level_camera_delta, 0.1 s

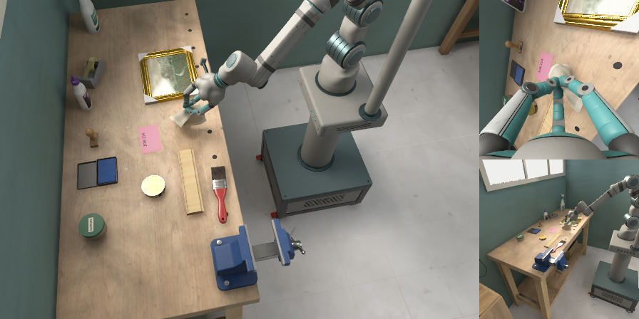R -185 1127 921, -67 74 2, 74 67 -3, 0, tips 0 -7 180, 8 4 182, -12 5 180. Camera 2130, 0 85 52, 100 0 0

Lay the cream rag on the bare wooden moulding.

R500492499500500500528t500524484i465481472m532484475
